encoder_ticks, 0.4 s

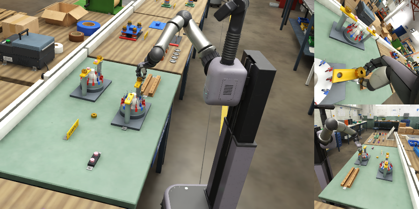R joints 143 38 40 124 -91 -85 131, 434 -183 169, 0 0 -100, 47 -88 0, 17, tips 10 24 103, 18 59 105, 4 49 103, -8 36 47. Torso joints 775. Base. Camera 602 1470 1000, -14 -85 -51, -99 10 11
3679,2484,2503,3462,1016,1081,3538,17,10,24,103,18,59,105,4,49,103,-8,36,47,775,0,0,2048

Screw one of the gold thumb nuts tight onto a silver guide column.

3677,2482,2505,3457,1017,1083,3537,34,12,14,104,19,67,105,5,63,104,-8,35,51,775,0,0,2048
